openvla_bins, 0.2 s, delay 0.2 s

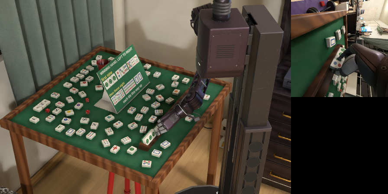R 64 147 2108, -59 41 69, -49 50 -71, 19, tips 12 17 105, 12 59 106, 6 38 53, -8 35 47, -18 35 43. Base. Camera 1367, 0 -82 -57

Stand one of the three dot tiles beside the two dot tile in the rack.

137 115 130 104 139 90 102 128 128 128 128 128 128 128 128 130 128 128 131 128 128 129 128 128 128
